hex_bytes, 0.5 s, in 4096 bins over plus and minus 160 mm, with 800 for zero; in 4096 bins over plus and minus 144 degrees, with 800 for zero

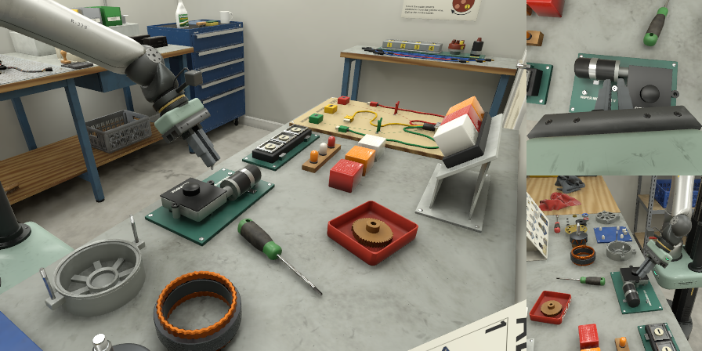R -109 320 654, 56 80 -23, -38 0 -92, 9. Base. Camera 415, 0 48 88, 100 0 0

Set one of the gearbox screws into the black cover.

7A88AD8B57D280383EFFF800800800
